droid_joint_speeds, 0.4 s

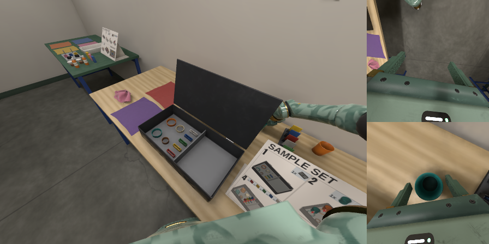R joints 78 64 -111 61 -97 35 9, 523 -591 47, 40 -13 -91, -28 -96 1, 85. L joints 131 11 63 73 -8 156 42, 279 578 570, 0 0 -100, -47 88 0, 110. Torso joints 375. Base. Head -12 48. Camera 131 -16 610, 65 -14 -74, -21 -98 0

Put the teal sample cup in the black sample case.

[0.00, 0.00, 0.00, 0.00, 0.00, 0.00, -0.01, 0.28, 0.00, 0.00, 0.00, 0.00, 0.00, 0.00, 0.00, 0.00, 0.000, 0.000, 0.000, 0.000, 0.00, 0.00]
